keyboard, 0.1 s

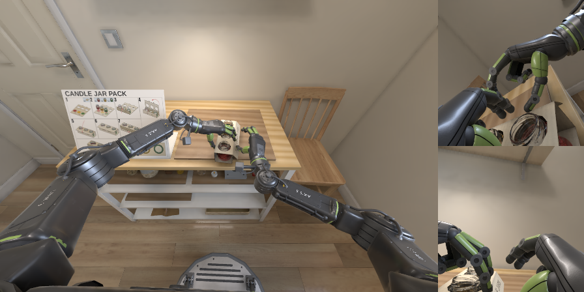R 99 434 466, -40 47 79, 35 -71 61, 61, tips 15 9 125, 24 85 125, 6 85 125, -10 40 66, -21 39 60. L 23 453 466, 42 90 9, -89 43 -16, 81, tips 15 2 124, 24 -94 126, 6 -94 125, -10 -40 66, -21 -39 59. Base. Head 2 46. Camera 532, 0 72 70, 100 0 0

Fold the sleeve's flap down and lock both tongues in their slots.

R> d1 z5 L> j1 x16
